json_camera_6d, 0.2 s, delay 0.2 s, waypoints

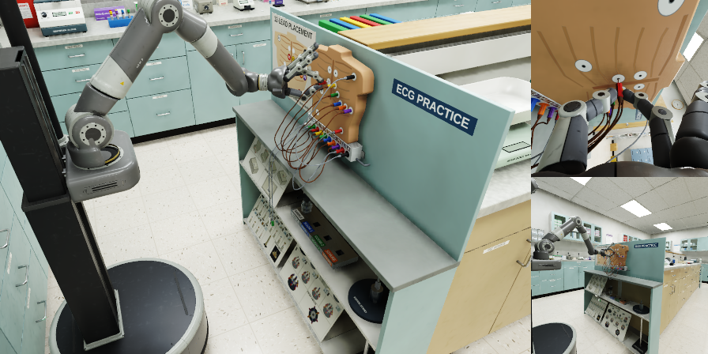R 182 -329 1382, 99 5 -12, -5 -70 -71, 5, tips 0 -15 175, 30 125 157, 0 13 178, -30 124 157. Base. Camera 1580, -2 -83 -56
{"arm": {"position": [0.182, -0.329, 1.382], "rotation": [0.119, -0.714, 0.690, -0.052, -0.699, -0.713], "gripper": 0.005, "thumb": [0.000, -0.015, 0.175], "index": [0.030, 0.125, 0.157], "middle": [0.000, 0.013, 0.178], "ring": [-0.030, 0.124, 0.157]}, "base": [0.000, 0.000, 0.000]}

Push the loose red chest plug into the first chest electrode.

{"arm": {"position": [0.187, -0.330, 1.383], "rotation": [0.119, -0.714, 0.690, -0.052, -0.699, -0.713], "gripper": 0.000, "thumb": [0.000, 0.010, 0.161], "index": [0.030, 0.126, 0.156], "middle": [0.000, -0.030, 0.151], "ring": [-0.030, 0.124, 0.157]}, "base": [0.000, 0.000, 0.000]}
